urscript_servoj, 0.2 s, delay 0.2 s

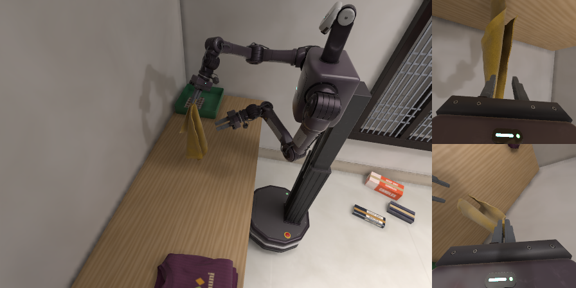R joints 84 6 -60 61 -78 -18 174, 636 91 504, 32 45 -83, 51 66 55, 3. L joints 4 -6 -54 99 83 -24 -17, 513 62 340, 86 35 -38, -38 93 0, 36. Torso joints 936. Base. Camera 338 998 1145, 14 -70 -70, -98 -21 2
servoj([1.4707, 0.1035, -1.0431, 1.0675, -1.3699, -0.3129, 3.0330]) # right
rq_move(248) # right
servoj([0.0637, -0.0975, -0.9446, 1.7284, 1.4529, -0.4239, -0.2967]) # left
rq_move(172) # left
set_torso([0.936])
set_base([0.000, 0.000, 0.0000])

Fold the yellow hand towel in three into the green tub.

servoj([1.4732, 0.1001, -1.0396, 1.0598, -1.3729, -0.3136, 3.0294]) # right
rq_move(255) # right
servoj([0.0652, -0.0969, -0.9460, 1.7316, 1.4551, -0.4257, -0.2995]) # left
set_torso([0.935])
set_base([0.000, 0.000, 0.0002])
